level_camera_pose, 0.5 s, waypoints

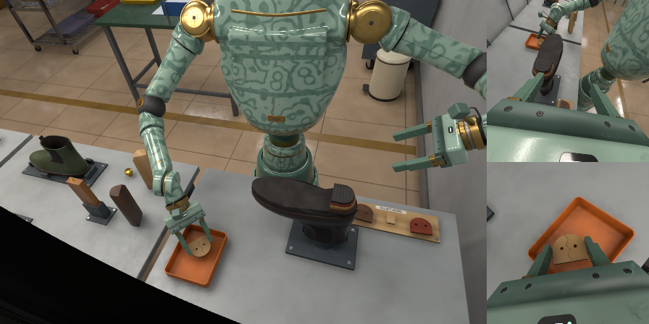R -224 837 441, 35 76 -54, -84 0 -54, 62. L 299 538 489, -79 55 26, 31 0 95, 88. Base. Camera 887, -8 74 67, 99 11 0
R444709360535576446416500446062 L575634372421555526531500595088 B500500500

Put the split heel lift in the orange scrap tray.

R444714360535576446416500446077
